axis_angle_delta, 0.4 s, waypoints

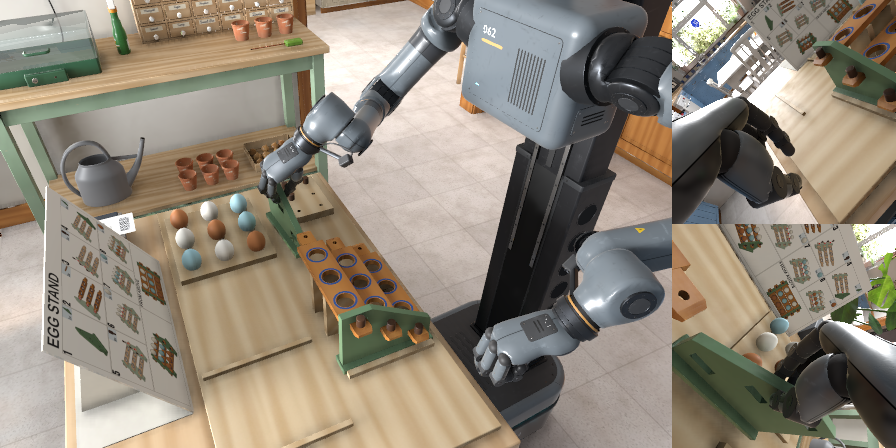R 549 -187 158, 1 -35 -94, 100 3 0, 8, tips 16 34 123, 25 58 125, 6 58 124, -13 40 60. L 432 389 154, 13 -4 -99, -94 32 -13, 10, tips 17 -27 123, 25 -64 125, 6 -44 75, -13 -40 66. Base. Camera 840 681 812, -34 -69 -63, -89 45 -2

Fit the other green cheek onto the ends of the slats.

right position: -1.3 1.4 0.4; rotation: -0.01 0.00 1.00 16.7; gripper: 0.0; thumb: 0.5 3.3 -1.6; index: -0.2 -1.9 -0.8; middle: 0.0 -1.6 -0.8; ring: 0.0 0.1 -0.2
left position: 0.0 0.0 0.0; gripper: 1.0; thumb: 0.0 0.0 0.0; index: 0.0 -0.1 0.0; middle: 0.0 0.0 0.0; ring: 0.0 0.0 0.0
base: 0.0 0.0 0.0
